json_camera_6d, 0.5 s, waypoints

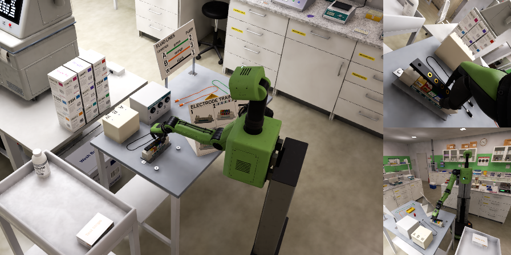R -184 67 2307, 3 61 79, -82 -44 37, 22, tips 15 21 124, 15 73 125, 7 44 74, -10 40 66. Base. Camera 2586, 3 -73 -68
{"arm": {"position": [-0.184, 0.067, 2.307], "rotation": [-0.571, 0.662, -0.485, -0.820, -0.436, 0.371], "gripper": 0.022, "thumb": [0.015, 0.021, 0.124], "index": [0.015, 0.073, 0.125], "middle": [0.007, 0.044, 0.074], "ring": [-0.010, 0.040, 0.066]}, "base": [0.000, 0.000, 0.000]}

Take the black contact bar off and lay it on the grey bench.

{"arm": {"position": [-0.184, 0.067, 2.307], "rotation": [-0.571, 0.661, -0.486, -0.820, -0.436, 0.371], "gripper": 0.011, "thumb": [0.015, 0.029, 0.124], "index": [0.015, 0.065, 0.125], "middle": [0.007, 0.044, 0.074], "ring": [-0.010, 0.040, 0.066]}, "base": [0.000, 0.000, 0.000]}
